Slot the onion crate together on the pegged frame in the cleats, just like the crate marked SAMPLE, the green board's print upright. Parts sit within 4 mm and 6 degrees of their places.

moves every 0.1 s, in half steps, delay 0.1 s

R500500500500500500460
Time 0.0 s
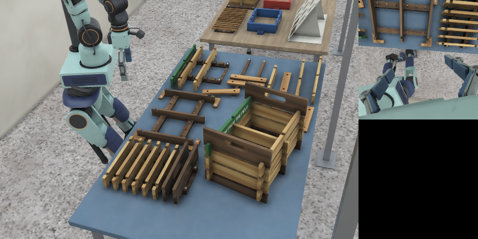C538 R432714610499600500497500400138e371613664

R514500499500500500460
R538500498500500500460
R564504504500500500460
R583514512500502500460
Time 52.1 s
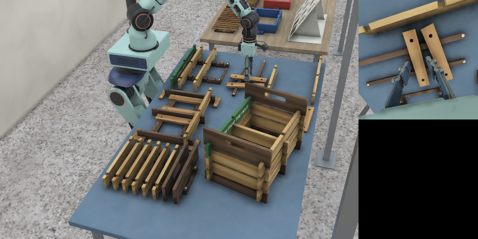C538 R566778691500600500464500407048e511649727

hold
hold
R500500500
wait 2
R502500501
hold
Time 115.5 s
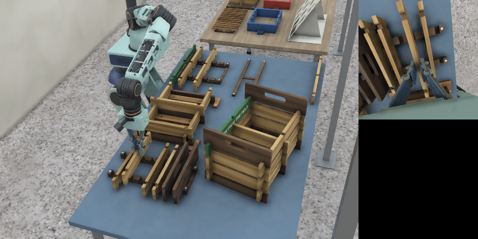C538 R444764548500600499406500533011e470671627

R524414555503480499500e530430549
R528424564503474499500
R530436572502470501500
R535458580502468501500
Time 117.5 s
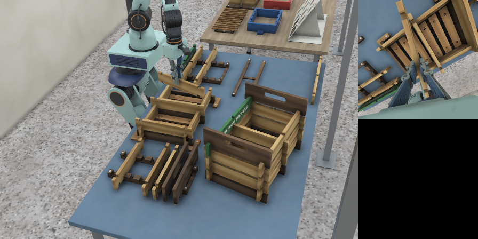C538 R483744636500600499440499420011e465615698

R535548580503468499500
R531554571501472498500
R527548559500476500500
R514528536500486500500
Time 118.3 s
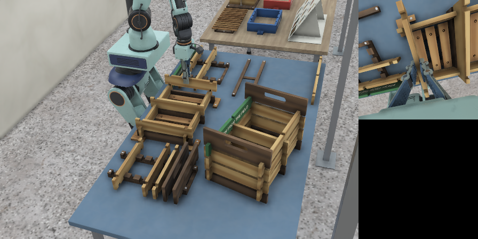C538 R491756655500600500464500407011e467615701

hold
B498502500
B494507500
B490511500
B491510500
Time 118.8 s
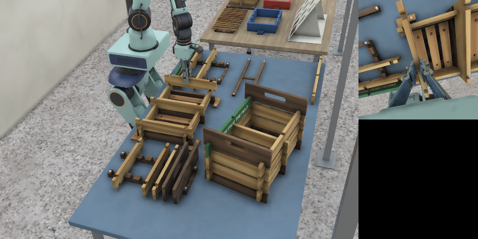C538 R491756656500600500464500407011e467615703

hold
hold
hold
hold
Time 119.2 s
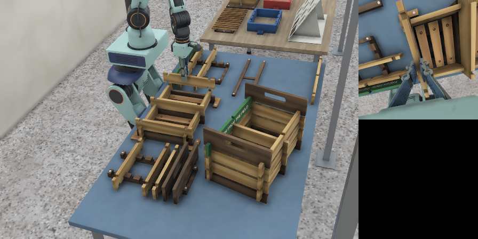C538 R489756660500600500464500407011e465615706

hold
R498504499
R497508501499500497500
R497516501
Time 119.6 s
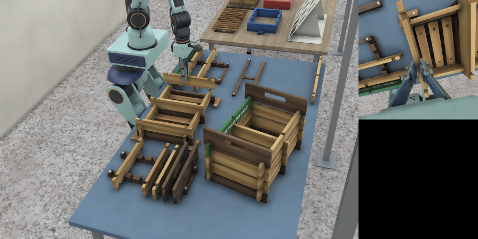C538 R489757660500600500464500407011e466615706

R498522499
R500522500
R500520500
R499518502
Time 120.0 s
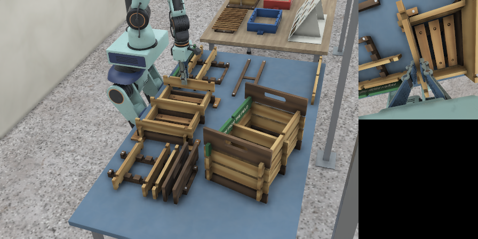C538 R489761660501600500464500407011e469617703

R500516500
R498510499
hold
R500500500
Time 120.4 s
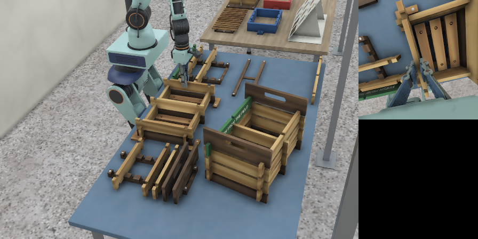C538 R489764660501600500464501407011e472618701

hold
R500500500500500500533
hold
hold
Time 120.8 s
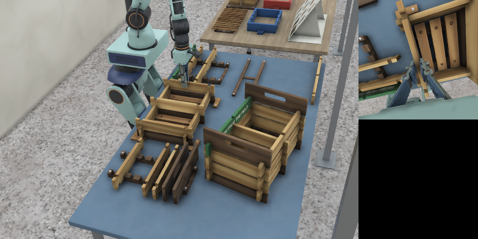C538 R489764660501600500464500407016e473618701

hold
hold
hold
R500496500
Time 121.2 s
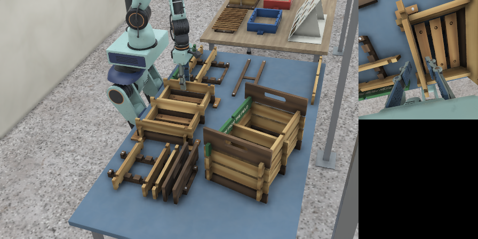C538 R489764660501600500464501407044e473618701

R500476500
R506454501
R532444504504508497500
R561450507506518497500
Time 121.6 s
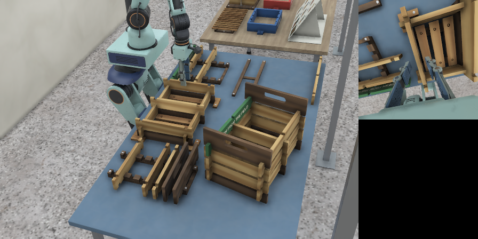C538 R490757660502600500463501407044e467616704

R587470508509528496500
R603488510510532494500
R611498510511532492500e568526511
R611500510511534492500
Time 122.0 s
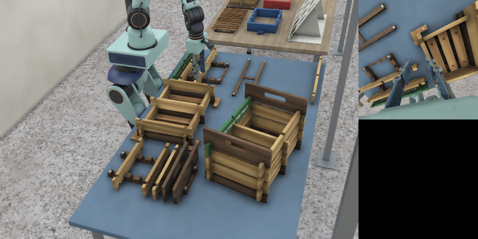C538 R510752662506600506445508417044e470617707

R611504510510534490500
R610508509509534489500
R610510509509534489500
R610512509509532489500
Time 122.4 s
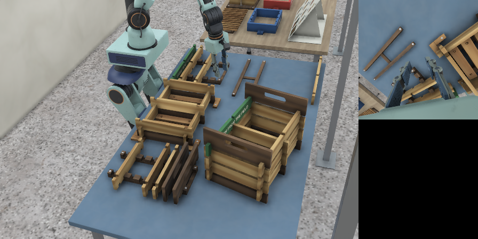C538 R534753664513598511426517435044e484624709

R610512509508534486500
R611512510506534485500e545534509
R610512509505534487500
R611512510505532487500
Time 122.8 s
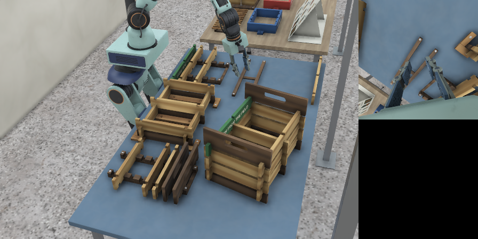C538 R558756667524596512414527457044e495631710

R610512509503532486500
R611512507503534483500
R611512507503534483500
R609510506502534485500e539548524
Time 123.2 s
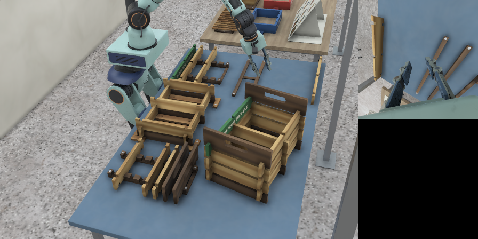C538 R583759670535593508409536480044e505640712

R612510508500534484500
R611510510499534486500
R611510507499534486500
R610510505498534483500
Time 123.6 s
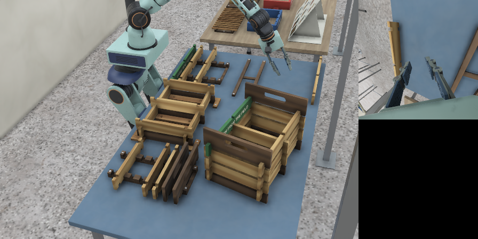C538 R607761672544590498410544504044e514652718

R612510506496534482500
R609510506495532484500
R594522509496528486500
R573532505497522489500
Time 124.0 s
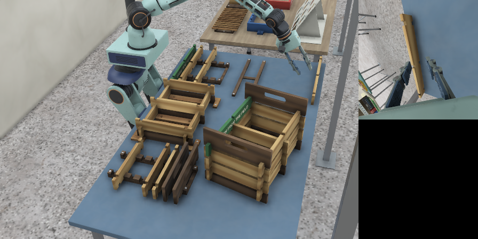C538 R630764674550585485418552524044e522670724

R540522502498512492500
hold
hold
hold
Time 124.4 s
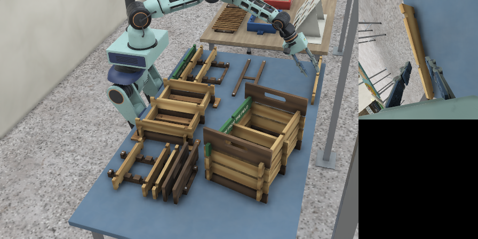C538 R637768675552583480423556530044e525682725

R501502498
hold
R503504499
R509510500
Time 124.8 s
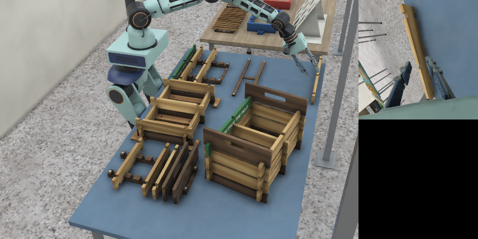C538 R637768674552583480423556530044e525682725

R516522500
R524534495
R526540491
R521534491
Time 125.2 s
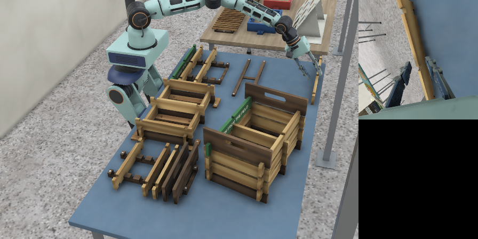C538 R641774674552583480423556530044e527688722

R515522494
hold
hold
hold
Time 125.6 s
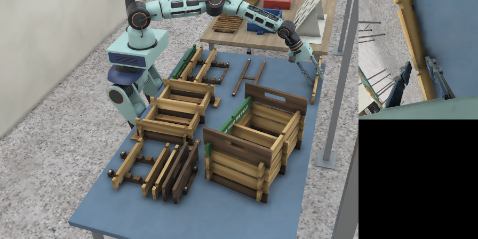C538 R643778673552583480423556530044e528695717

hold
R500500500500500500460
R500500500500500500460
R500500500500500500460
R500500500500500500467
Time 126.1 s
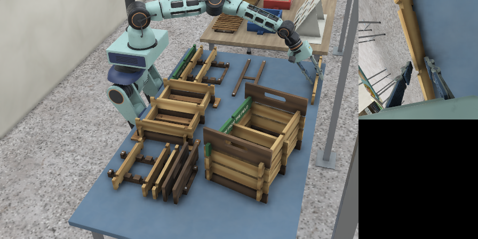C538 R643778673552583480423556530033e528695717

hold
hold
hold
hold
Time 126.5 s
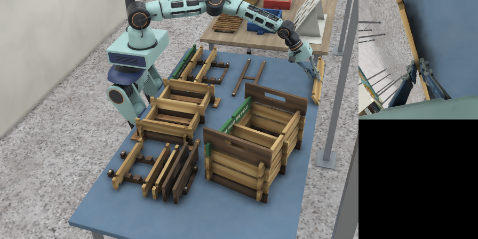C538 R643778673552583480423556530011e528695717

R495486502
R485466506
R474440501e488444537
R464424491501502503500e486432529
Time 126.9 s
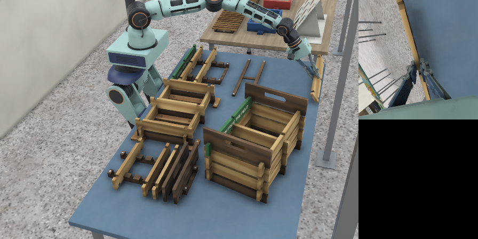C538 R641773673553583480423556530011e527691720

R450416479501502507500e481420517
R434420470504500509500e477416508
R424426464504500509500e473414503
R420428462503502511500e469418498
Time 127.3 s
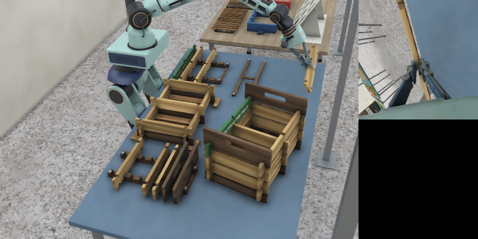C538 R629755668549585481421553531011e523674725

R420432462503502511500e470430497
R420434459505500512500
R417436460505500512500
R417436460503502511500
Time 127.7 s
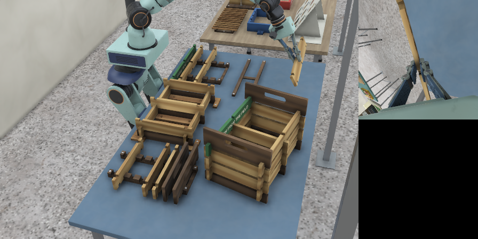C538 R612740660543589484417546532011e516657724

R417436460503502511500
R418434458503500511500
R416436457506500510500
R413436458505500512500e468460484
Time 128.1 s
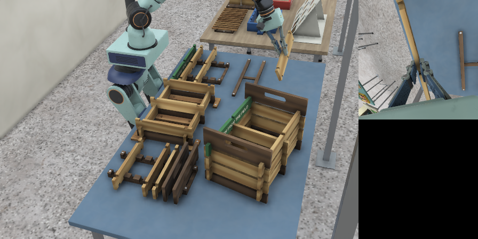C538 R594726652537592486414539533011e507644721

R415440459503500511500e468466487
R413446458503502511500e469468482
R408452455505502512500
R403460452505500512500
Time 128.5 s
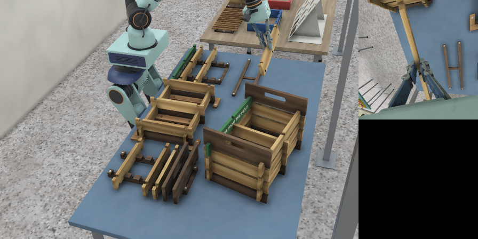C538 R576713643530595488412532534011e499635718

R403478452505500512500
R401500451505500512500
R405522453504500514500
R404538455504500514500e499498477
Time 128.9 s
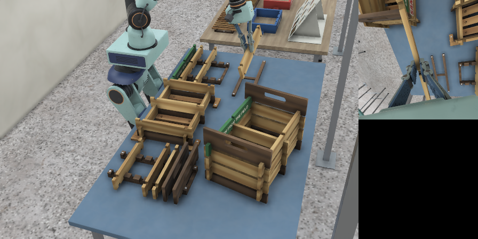C538 R554710632522597492409523535011e493629712

R412546457503500511500e505504475
R412550457503502511500
R412552457503502511500
R413554458503500511500
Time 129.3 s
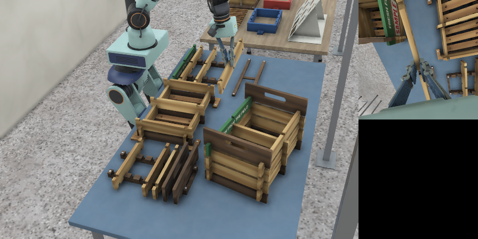C538 R534721622514599495408515536011e493629706

R414556461503500511500
R414558461503500511500
R415560459503500511500
R417562460503500511500e519528451
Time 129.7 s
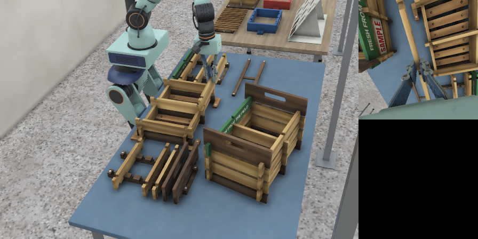C538 R515734613506600497407507536011e494632697

R429564467502500508500e519532454
R448566475502500505500
R466552483502500505500
R486524492
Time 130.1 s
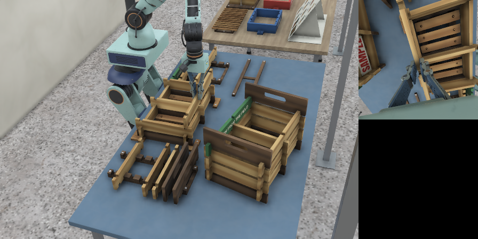C538 R501748607501600500407501536011e498638687

hold
R501498503
hold
hold
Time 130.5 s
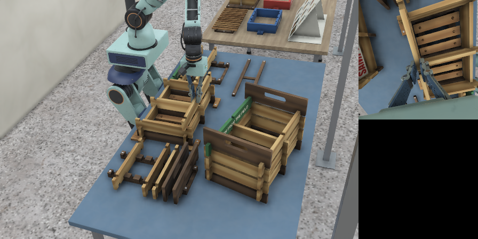C538 R500750606500600500407500536011e499640685

R503502504497500501500
R505504507
R503512506497500501500
R499522502
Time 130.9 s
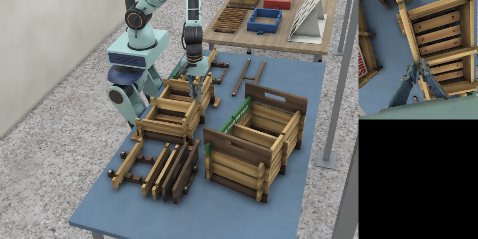C538 R501751607500600498407500536011e499640686

R500526500
R500522500
R500514500
hold
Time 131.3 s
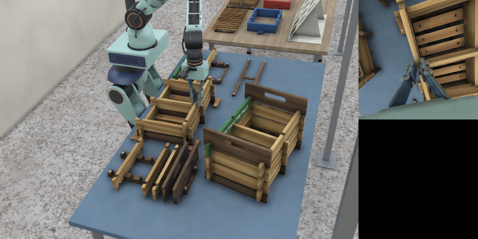C538 R501756607499600498407500536011e500641685

hold
R500500500500500500514
hold
hold
hold
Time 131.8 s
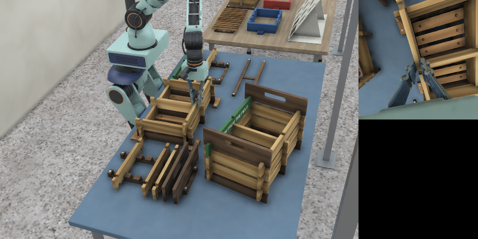C538 R501756607499600498407500536019e500642685

R500496500
R500478500
R502456505
R504448530
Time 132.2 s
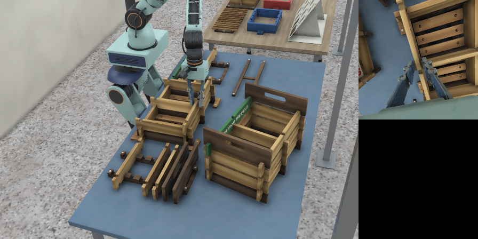C538 R501754607499600498407500536026e500641685

R508454559e484464560
R511474582502500501500e485466572
R514492597e478466575
R514502602e473468577
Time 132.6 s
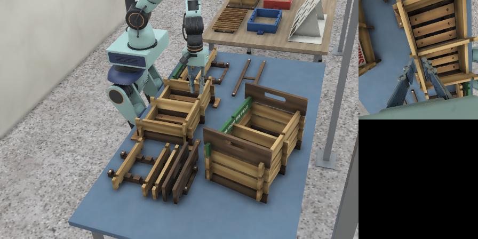C538 R503745619499600498407500536026e496633697

R513502604e469472575
R513504604503500499500e465474570
R513506604e463478566
R514508605e462482563
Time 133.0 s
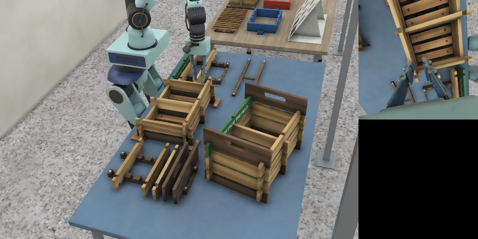C538 R505745641500600498407500536026e489626714

R514512605e463486562
R515518600503500499500e469492556
R515524600
R515526600
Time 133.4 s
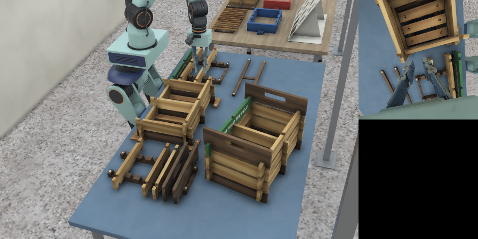C538 R508748664500600498407500536026e480623728

R513528599
R513528599
R513528599503500499500
R513528599
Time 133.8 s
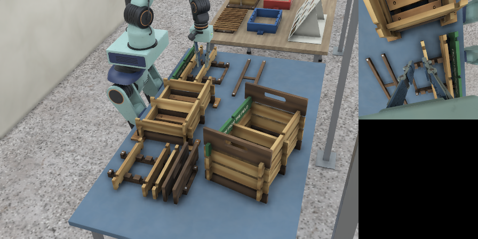C538 R511754686500600498407500536026e474623740

R512530596e483512546
R512536580e499518538
R509540558e511518525
R506526531e510510510
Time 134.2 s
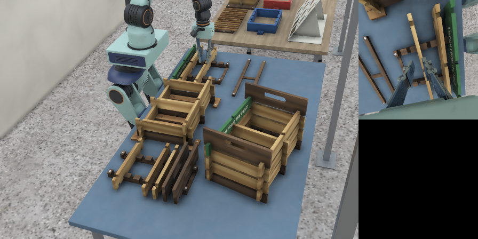C538 R513761707500600499407500536026e471626750

Re504502497
R500500500
hold
hold
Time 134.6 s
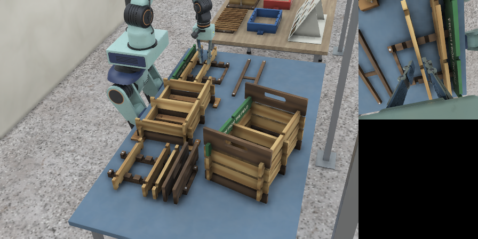C538 R514764711500600499407500536026e473628752

R495504502
R491514504501500498500
R495530502
R498542499
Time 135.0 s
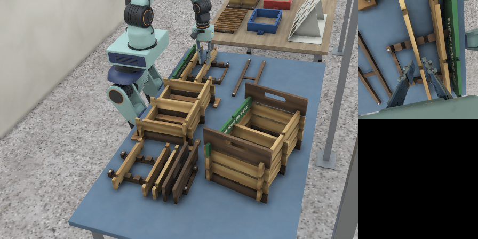C538 R513766711500600500407500536026e473628751

R500544500e542524503
R500534500
R500518500
hold
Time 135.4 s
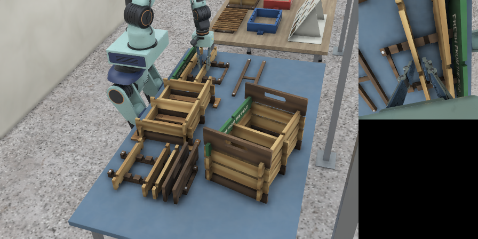C538 R513775711500600500407500536026e482632751

hold
hold
R500500500500500500475
hold
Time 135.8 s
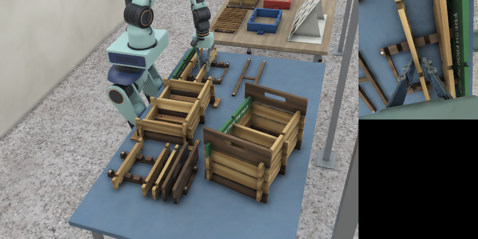C538 R513775711501600500407501536025e482632750

hold
hold
hold
hold
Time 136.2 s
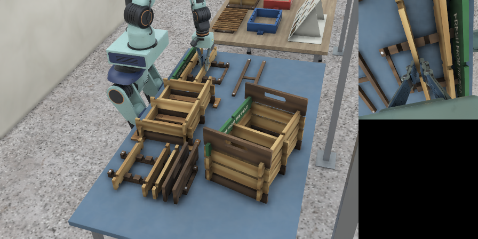C538 R513775711501600500407501536011e482632750

R500496500
R500476500
R500452496
R496430479
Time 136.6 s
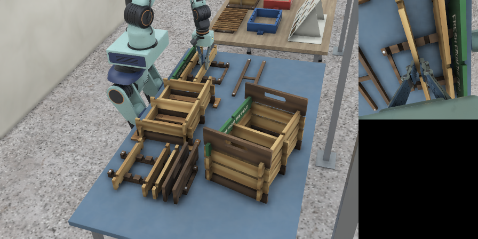C538 R513771711501600500407501536011e480631750

R494418458
R494418441e454470476
R493420432501500503500e464476475
R491422426e469480473
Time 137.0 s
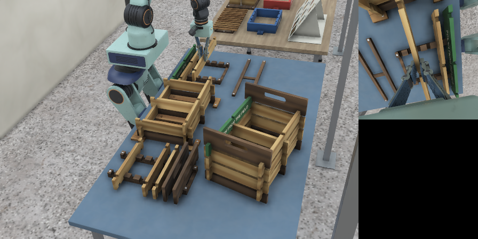C538 R512754701501600500407501536011e468623746

R488426424e474482474
R477442418e485484469
R465458411
R452478406
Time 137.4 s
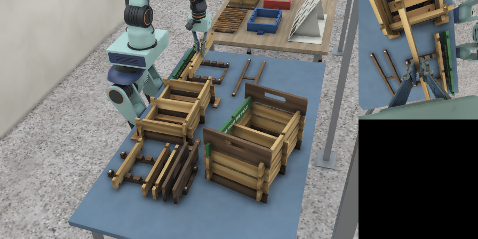C538 R508739683500600501407500536011e462618739

R445492410
R440498411
R434498414
R428498420
